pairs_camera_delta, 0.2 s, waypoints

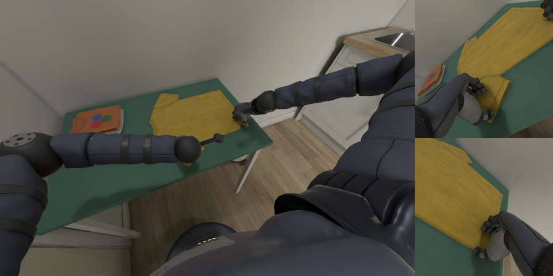R 153 -76 705, 0 61 79, -40 -73 56, 40, tips 15 19 124, 21 74 125, 4 74 125, -12 75 122, -28 77 110. L -79 68 593, 0 61 79, 40 73 -56, 40, tips 15 -19 124, 21 -74 125, 4 -74 125, -12 -75 122, -27 -77 109. Base. Head -23 52. Camera 530, 0 -61 -79

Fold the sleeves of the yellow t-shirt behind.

R: position x=+0 y=+2 z=+3 thumb thumb_x=+0 thumb_y=+0 thumb_z=+0 index index_x=+0 index_y=+0 index_z=+0 middle middle_x=+0 middle_y=+0 middle_z=+1 ring ring_x=+0 ring_y=+0 ring_z=+0 | L: position x=+0 y=+1 z=+2 thumb thumb_x=+0 thumb_y=+0 thumb_z=+0 index index_x=+0 index_y=+0 index_z=+0 middle middle_x=+0 middle_y=+0 middle_z=+1 ring ring_x=+0 ring_y=+0 ring_z=+0 little little_x=+0 little_y=-1 little_z=+0
